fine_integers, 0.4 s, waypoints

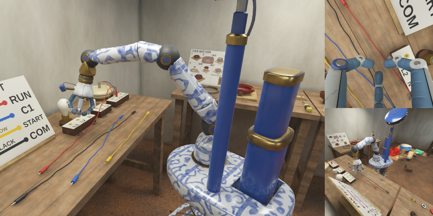R 502 381 121, 3 30 -95, 85 -52 -14, 23, tips 0 -19 133, 17 10 133, -17 10 133. Base. Camera -370 763 542, 64 -66 -39, -71 -70 3
50231,38113,12061,-25241,-13878,-2463,2289,0,-1938,13295,1666,991,13279,-1689,987,13254,0,0,0

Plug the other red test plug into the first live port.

42678,52274,7721,-24909,-8514,825,2287,0,-1976,13255,1664,1011,13266,-1678,985,13260,4,2,0
